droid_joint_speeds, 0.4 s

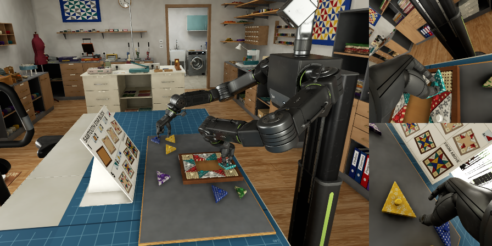R joints 45 42 -49 78 56 -53 3, 621 -253 68, 0 0 -100, 93 37 0, 24, tips 12 14 104, 13 64 106, 6 37 62, -9 34 55, -18 33 50. L joints 70 40 -94 103 108 -73 -88, 367 90 79, 0 0 -100, 81 59 0, 4, tips 13 -26 105, 14 -48 106, 5 -37 55, -9 -35 48, -18 -34 44. Torso joints 884. Base. Camera 636 1031 597, -9 -94 -33, -99 10 -2

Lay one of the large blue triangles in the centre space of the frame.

[0.19, -0.17, 0.09, -0.90, 0.43, 0.14, -0.83, 0.70, 0.000, 0.000, 0.000, 0.000, 0.000, 0.000, 0.000, 0.000, 0.000, 0.000, 0.000, 0.000, 0.000, 0.000, 0.000, 0.31, -0.54, -0.50, -0.26, 0.24, 0.00, -0.53, 1.00, 0.000, 0.000, 0.000, 0.000, 0.000, 0.000, 0.000, 0.000, 0.000, 0.000, 0.000, 0.000, 0.000, 0.000, 0.000, 0.000, 0.000, 0.000, 0.000]
